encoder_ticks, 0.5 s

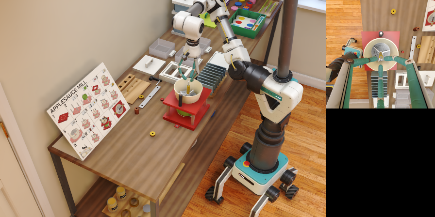R joints 46 130 -7 120 -47 94 -59, 331 -354 1027, 2 -1 -100, -21 -98 1, 23, tips 0 -18 199, 16 9 200, -16 9 200. Torso joints 155. Base. Camera 1375 553 2119, -50 -53 -69, -73 69 0
2576,3530,1970,3417,1514,3122,1375,23,0,-18,199,16,9,200,-16,9,200,155,0,0,2048

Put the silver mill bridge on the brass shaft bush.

2567,3530,1974,3406,1523,3131,1369,39,0,-30,202,26,14,203,-26,15,203,155,0,0,2048
